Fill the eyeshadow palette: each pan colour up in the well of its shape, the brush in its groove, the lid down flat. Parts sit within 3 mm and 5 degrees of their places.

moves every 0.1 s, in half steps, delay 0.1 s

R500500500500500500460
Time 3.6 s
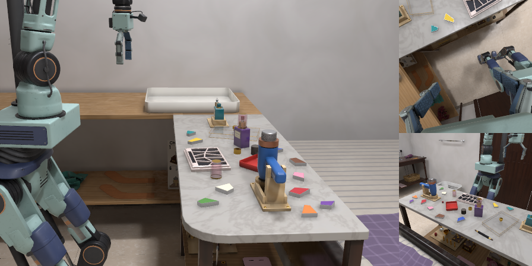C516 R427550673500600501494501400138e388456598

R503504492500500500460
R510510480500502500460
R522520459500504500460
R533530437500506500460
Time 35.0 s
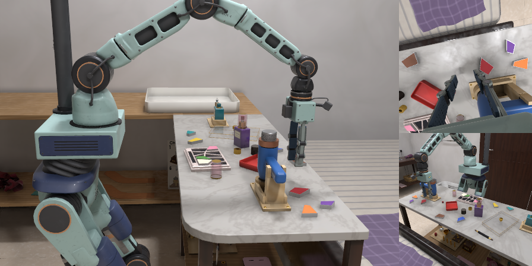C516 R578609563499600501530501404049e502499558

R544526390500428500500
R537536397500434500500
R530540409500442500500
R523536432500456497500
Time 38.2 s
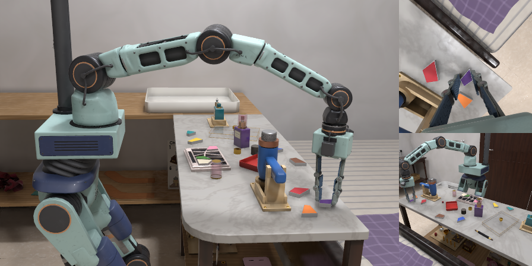C516 R590623533500600500585500448033e508520542

R462444579500490500500
R451442593500488500500
R442448602502488501500
R435462604500488503500
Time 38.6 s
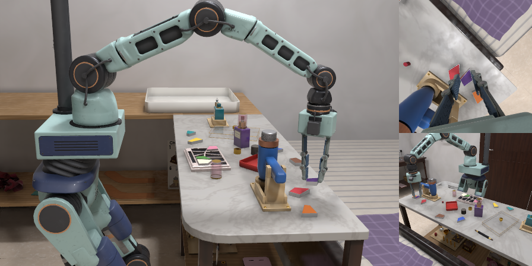C516 R580610552501600500589498455033e500497551

R427476608500486503500
R421492606502486501500
R419502602502486501500
R413506602502484501500
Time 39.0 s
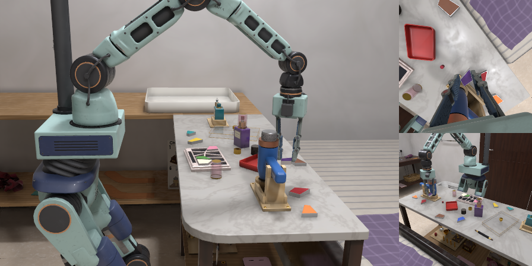C516 R563606575501600500593499464033e491484561

R411508595499484502500
R405508591500486503500
R400508590502486501500
R397508584502484501500
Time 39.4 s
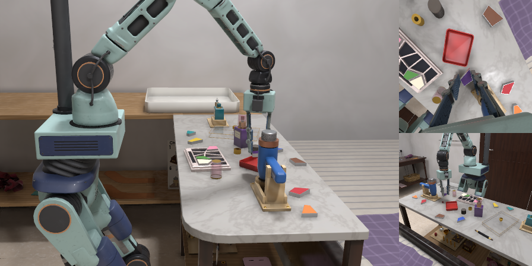C516 R545607594501600500597499474033e485478568

R394508578500486500500
R390512574502486501500
R388516570500486503500
R398520560500488503500
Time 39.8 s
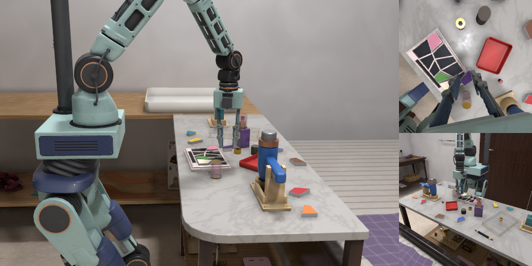C516 R521610612502600500599498485033e476472577

R414520550500490500500
R440516532500492500500
R460512519502494501500
R481510508
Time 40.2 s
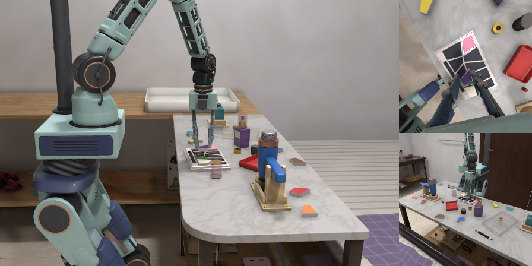C516 R501614623502600500600498494033e470471585

R496510502
R503510500
R503508500
R500506500
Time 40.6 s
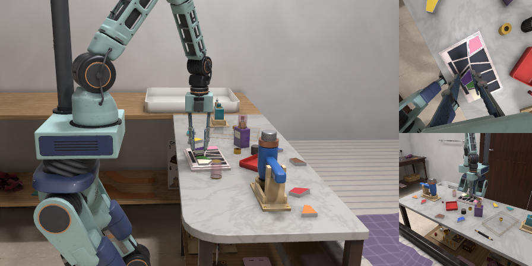C516 R500616623501600500600499494033e471472586

hold
hold
hold
R502506501
R500514503499500502500
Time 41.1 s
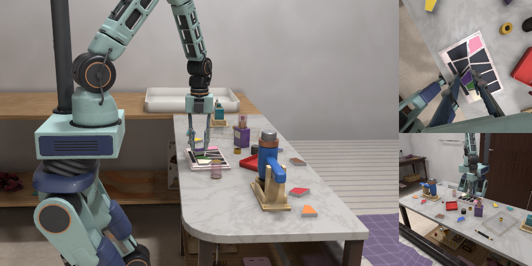C516 R500617623501600500600499494033e471472587

R500516503
R500516500
R498514499
R498510499
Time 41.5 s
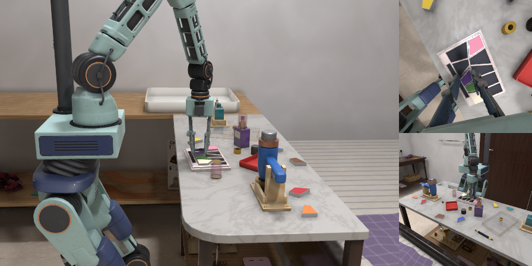C516 R500620624500600500600500494033e473475589

hold
hold
R500502500500500500510
hold
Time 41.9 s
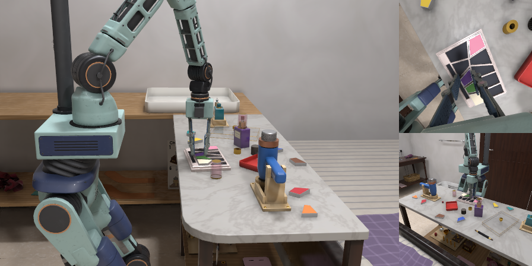C516 R500621624500600500600500494033e474475589

hold
hold
R500498500
R500494500
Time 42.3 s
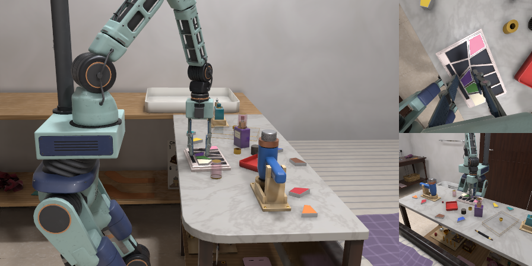C516 R500621624500600500600500494043e474475589

R498486506500504500500
R498476516500508500500
R497468536500514500500
R495464562500522500500
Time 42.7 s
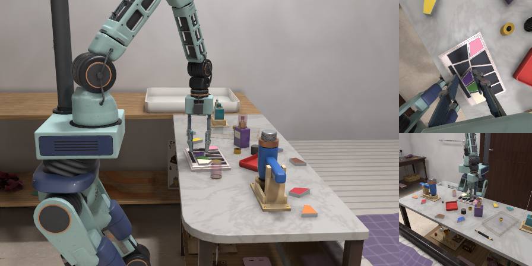C516 R499616627500600500599500488043e471473589

R491468589500532500500
R490476608501542498500
R488492617501546498500
R488512620500546500500e484542583
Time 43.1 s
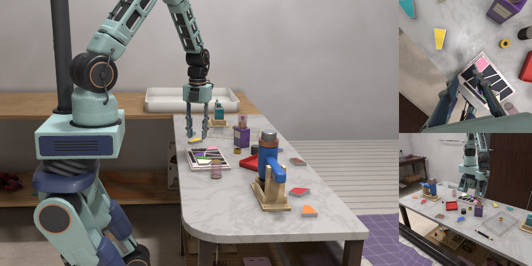C516 R497611650500600500591500460043e466476600

R489528613500544500500e488550584
R488536600501538498500
R494532574501528498500
R496524548503520500500
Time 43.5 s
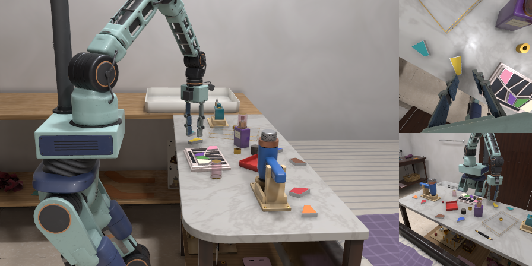C516 R494618672500600499576499435043e464487617

R499514524503512500500
R501504508
hold
R500500500
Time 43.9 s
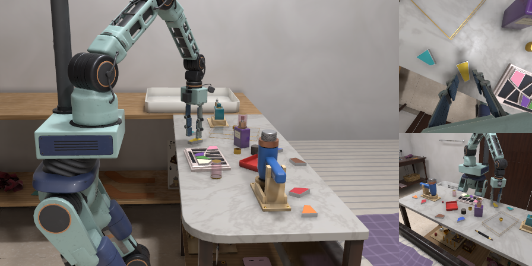C516 R494619675500600500573500431043e464489619

hold
hold
R498512499
R497524500
R497524500
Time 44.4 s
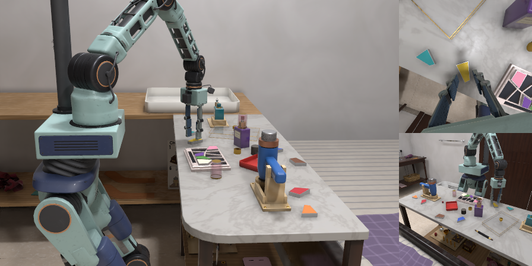C516 R494622675500600500573500431043e464490620

R500516500
R501508498
hold
hold
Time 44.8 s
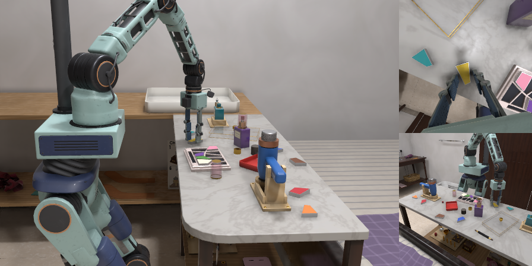C516 R494624675500600500573500431043e465492621

hold
R500500500500500500474
hold
hold
hold
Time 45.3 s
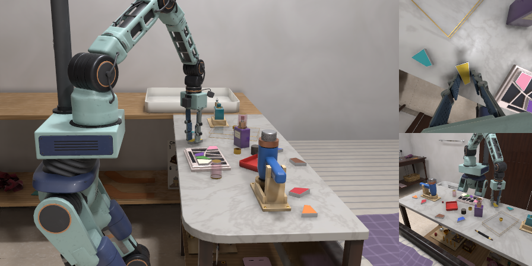C516 R494624675500600500573500431028e465492621

hold
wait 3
R500498500
R500494497500496500500
R504486488500484500500
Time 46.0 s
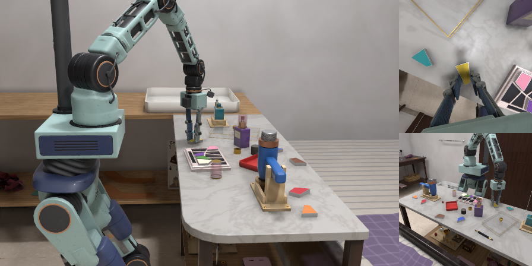C516 R494624675500600500573500431027e465492621

R510476475500468500500
R519464456500448500500
R522456442500430500500
R527456432499418502500
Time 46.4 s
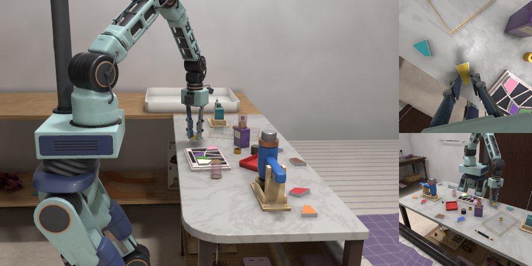C516 R497618668501600500590500457027e468484611

R529460426499408502500
R530472425499406502500
R529484426499408502500
R529494426500408500500
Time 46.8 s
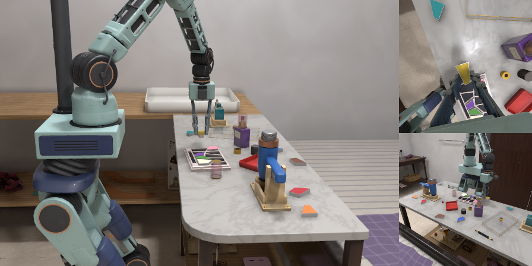C516 R503610651500600501597499525027e475478594

R530500425500408500500
R530506425500406500500
R530512425500406500500
R527516432498416499500
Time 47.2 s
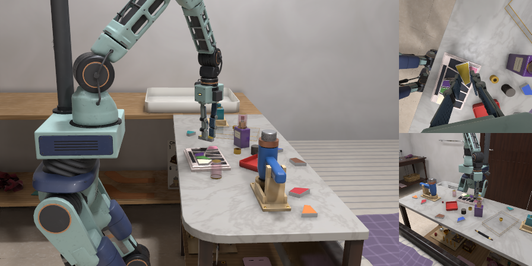C516 R510611635500600502557499582027e481477579

R520518445498430499500
R515516461500450500500
R510512475500468500500
R506508489500484500500
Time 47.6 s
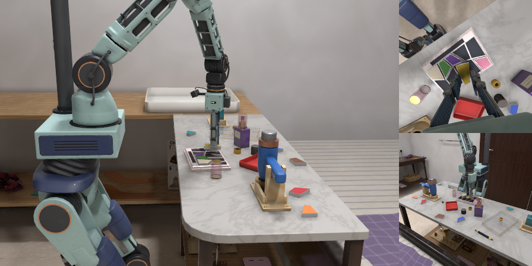C516 R515614624500600502514498599027e486479571

R501510498
R500510500
R500508500
R500504500
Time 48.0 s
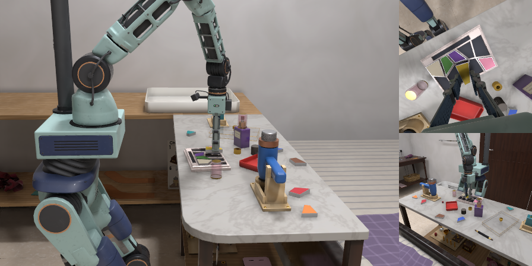C516 R515616623500600502509498600027e487481571

R500502500
hold
hold
R500506500
R500512500
